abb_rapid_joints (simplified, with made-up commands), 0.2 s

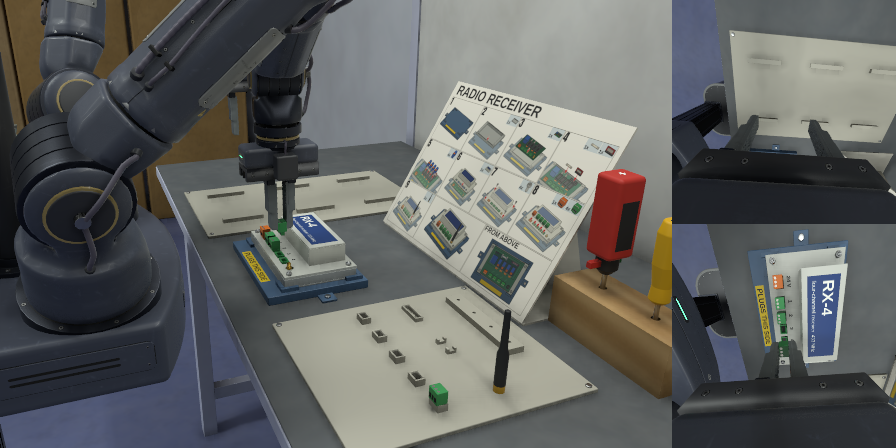R joints -4 46 43 115 -54 59 -8, 340 -1 92, 0 0 -100, 100 0 0, 13. L joints 17 11 6 108 -25 58 -89, 393 327 165, 0 0 -100, 100 -1 0, 72. Torso joints 522. Base. Camera 82 -869 443, 35 86 -37, 93 -37 0
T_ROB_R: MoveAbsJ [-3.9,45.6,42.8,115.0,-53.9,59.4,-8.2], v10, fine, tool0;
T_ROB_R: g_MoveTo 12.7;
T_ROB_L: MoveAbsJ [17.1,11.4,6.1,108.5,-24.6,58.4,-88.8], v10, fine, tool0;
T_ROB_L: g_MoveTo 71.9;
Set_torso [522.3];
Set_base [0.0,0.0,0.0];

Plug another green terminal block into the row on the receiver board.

T_ROB_R: MoveAbsJ [-6.1,49.1,40.2,114.7,-57.0,56.7,-5.2], v150, fine, tool0;
T_ROB_R: g_MoveTo 0.0;
T_ROB_L: MoveAbsJ [17.1,11.4,6.1,108.4,-24.5,58.4,-88.9], v10, fine, tool0;
Set_base [0.2,0.1,0.0];
